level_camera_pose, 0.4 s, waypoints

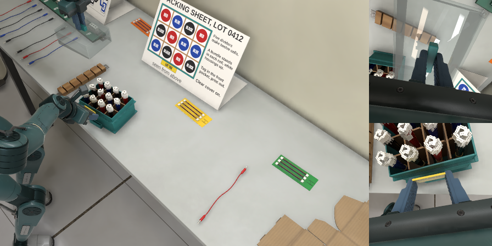R -338 1042 870, 28 79 55, 82 10 -56, 49. L -392 910 1190, 1 100 0, 57 -1 82, 13. Base. Camera 1132, 0 78 62, 100 0 0
R416761468528579555582510444049 L402727547501600500557499582013 B500500500

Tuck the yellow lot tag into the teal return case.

R417768469527578557582512444038 L402727547501600500557499582000
